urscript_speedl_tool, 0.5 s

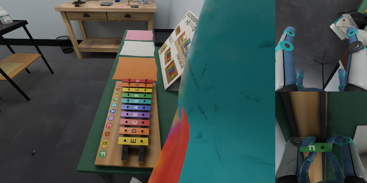R 405 402 458, 0 100 1, -65 0 76, 35, tips 0 -24 123, 24 0 123, 0 24 123, -24 0 123. L -490 -85 -112, 1 100 0, 50 -1 87, 126, tips 0 73 123, 73 0 123, 0 -73 123, -73 0 123. Base. Head -60 45. Camera 424, 0 71 71, 100 0 0

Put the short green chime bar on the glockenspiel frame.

speedl(in_tool([0.000, 0.000, 0.000, 0.00, 0.00, 0.00]), a=5) # right
rq_move(223) # right
set_thumb([0.000, 0.022, -0.012]) # right
set_index([-0.031, 0.000, -0.019]) # right
set_middle([0.000, -0.032, -0.021]) # right
set_ring([0.032, 0.000, -0.019]) # right
speedl(in_tool([0.000, 0.000, 0.000, 0.00, 0.00, 0.00]), a=5) # left
rq_move(0) # left
set_thumb([0.000, 0.000, 0.000]) # left
set_index([0.000, 0.000, 0.000]) # left
set_middle([0.000, 0.000, 0.000]) # left
set_ring([0.000, 0.000, 0.000]) # left
set_base([0.000, 0.000, 0.000])
set_head([0.00, 0.00])
